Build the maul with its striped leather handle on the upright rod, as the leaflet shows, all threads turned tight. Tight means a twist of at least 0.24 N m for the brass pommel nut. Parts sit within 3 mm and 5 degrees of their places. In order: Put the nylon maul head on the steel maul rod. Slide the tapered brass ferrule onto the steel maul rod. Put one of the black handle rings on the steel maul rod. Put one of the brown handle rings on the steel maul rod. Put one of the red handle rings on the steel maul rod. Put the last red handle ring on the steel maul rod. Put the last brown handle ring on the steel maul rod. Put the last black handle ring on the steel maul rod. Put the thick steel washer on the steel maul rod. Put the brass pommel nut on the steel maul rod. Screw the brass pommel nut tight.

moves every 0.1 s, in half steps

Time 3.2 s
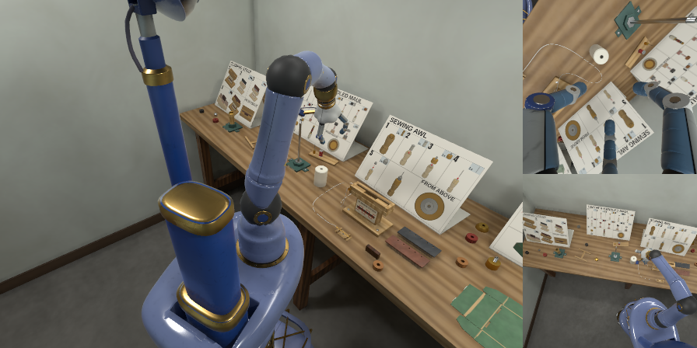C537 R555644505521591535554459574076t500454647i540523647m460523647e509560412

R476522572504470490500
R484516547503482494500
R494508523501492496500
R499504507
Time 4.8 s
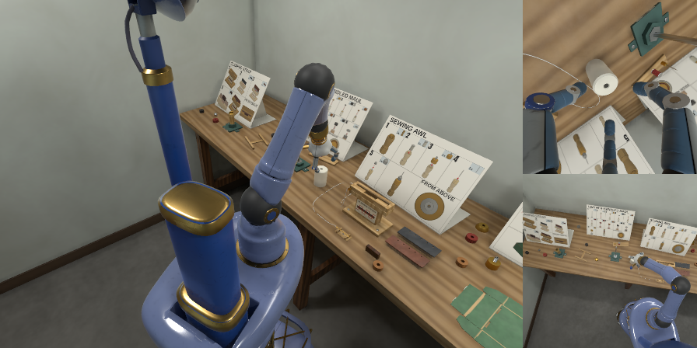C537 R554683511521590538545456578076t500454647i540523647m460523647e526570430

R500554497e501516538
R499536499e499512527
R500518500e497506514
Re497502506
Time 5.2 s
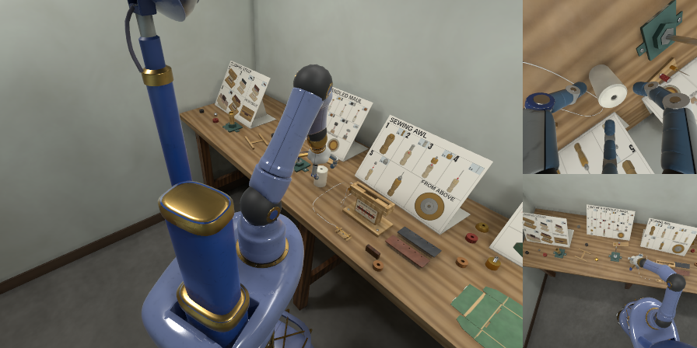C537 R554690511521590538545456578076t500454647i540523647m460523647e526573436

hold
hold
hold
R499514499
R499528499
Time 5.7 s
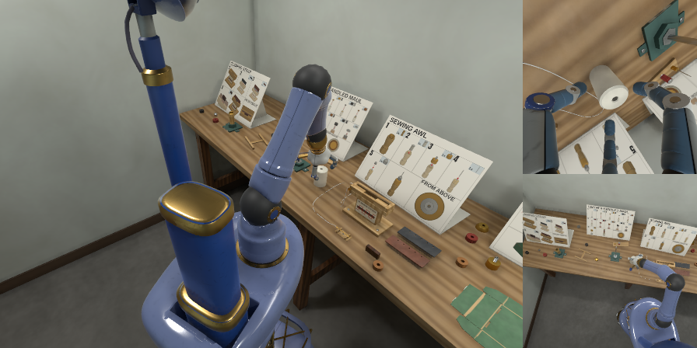C537 R554692511521590538545456578076t500454647i540523647m460523647e526573437

R499536501
R500536500
R500536500
R499536499
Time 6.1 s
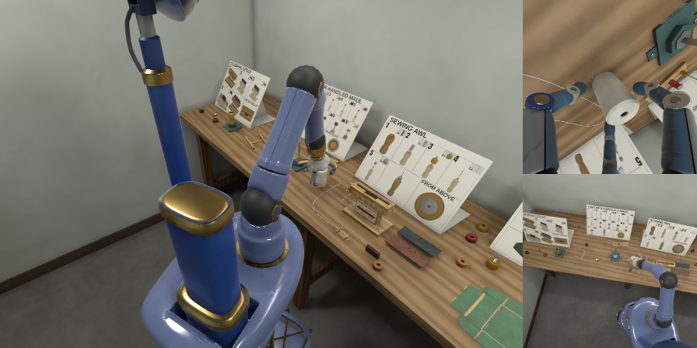C537 R554700512521590538545456578076t500454647i540523647m460523647e523576445

R499530499500500497500
R500520500
R500510500
hold
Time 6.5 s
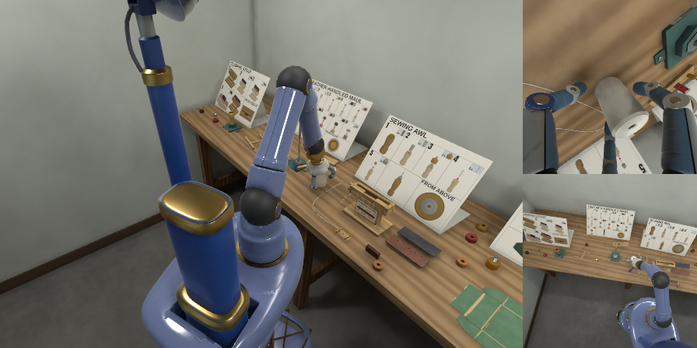C537 R554704511522590538544456578076t500454647i540523647m460523647e516578452

hold
hold
Rt500505497i496498497m504498497
hold
Rt500505496i495497495m505497495
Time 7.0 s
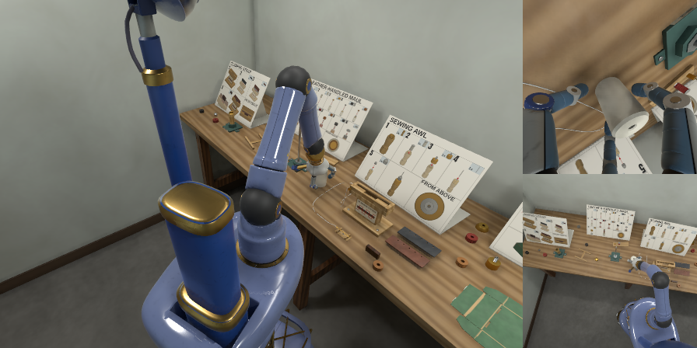C537 R554704511522590538544456578068t500458644i537521644m463521644e516578453

Rt500505494i495497494m505497494
Rt500505494i496498494m504498494
Rt500505494i500501500m504498494
Ri501501502m499501501
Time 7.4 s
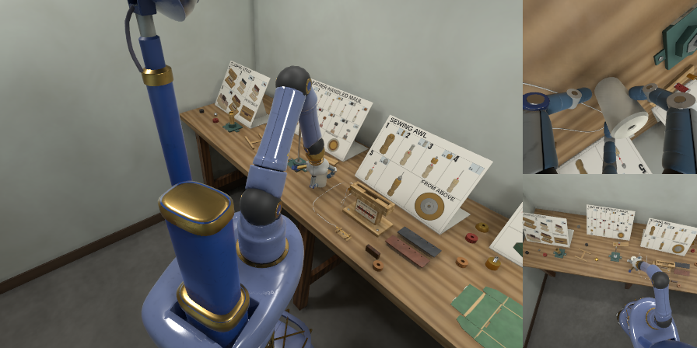C537 R554704511522590538544456578058t500464638i534519639m467518638e516578453

Rm499501503
Rt500501499
Rt500502498
Rt500502497
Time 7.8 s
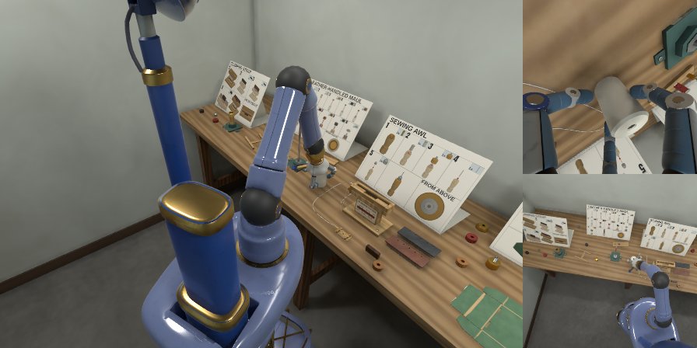C537 R554704511522590538544456578059t500467634i535520641m466519641e516578453

hold
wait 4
Rt500500503i497499500m502499500
Rt500500504i492496498m507496498
Rt500505502i486492496m513493496
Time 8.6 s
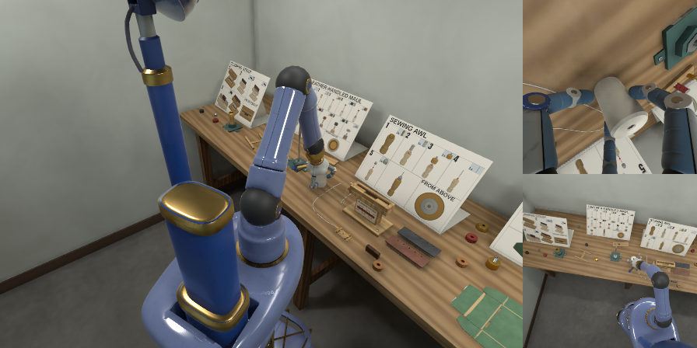C537 R554704511522590538544456578055t500468636i533518641m468518640e516578453

Rt500508499i484491494m516491494
hold
Rm514495495
Rt500501500
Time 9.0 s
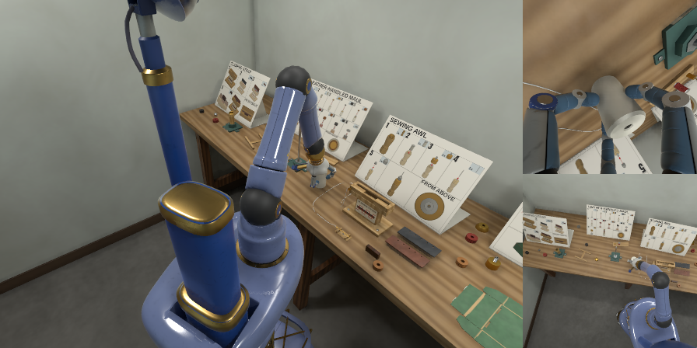C537 R554704511522590538544456578046t500475634i532514640m469513639e516578452

hold
hold
hold
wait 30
R500484500
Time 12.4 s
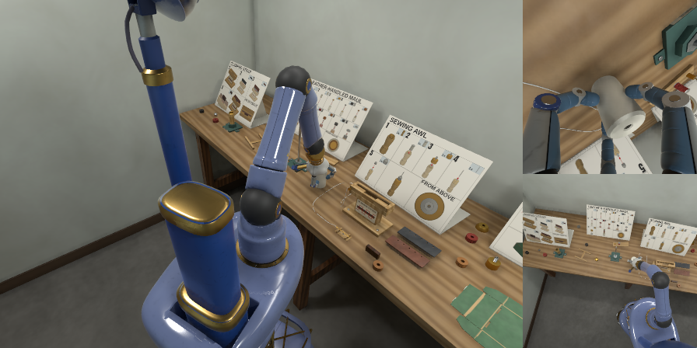C537 R554704511522590538544456578046t500475634i532514640m469513639e516578452

R500462500
R501430501500498500500
R500406500501496501500
R501392499501494501500
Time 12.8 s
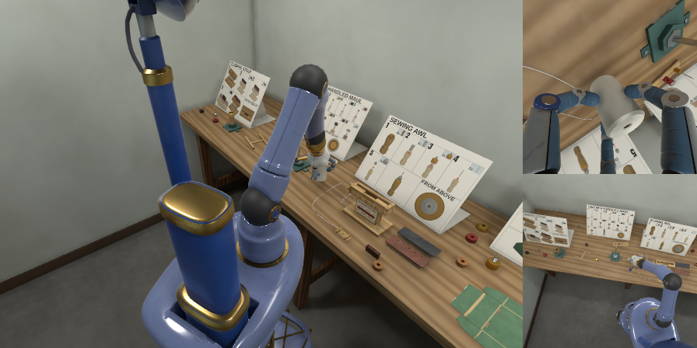C537 R554691511522590539543456578045t500475634i532513640m469512639e525573437

R500388500501492501500e523474407
R500386503501490501500
R501384504501490501500
R499384507499490501500
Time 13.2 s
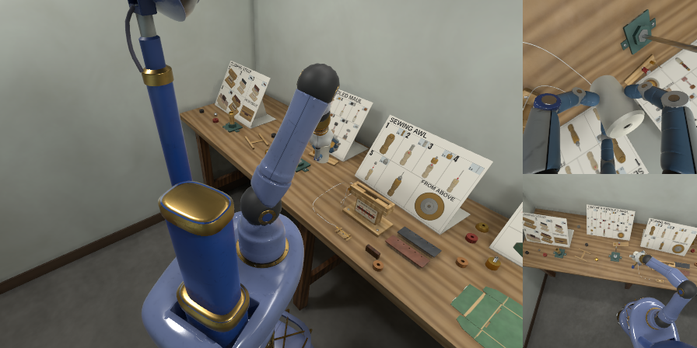C537 R554668511520589540539455581045t500475634i532513640m469512639e526567420

R497386514500490500500
R494392528501490501500
R489402548501490501500
R482426575500490500500e528518534
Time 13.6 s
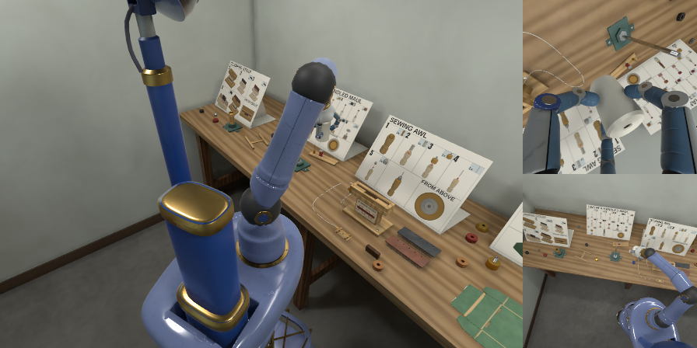C537 R552645517517590541533456583045t500475634i532513640m469512639e524565416

R477452596500490500500e541532561
R476474606501492501500
R472486607503492500500
R470496603501494499500
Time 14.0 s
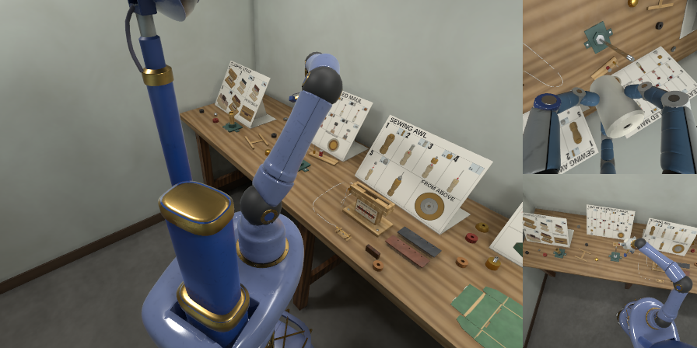C537 R547638538513590541528456586045t500475635i532513640m469512639e531573431

R475500596501494499500
R482502575
R487500549
R493498524
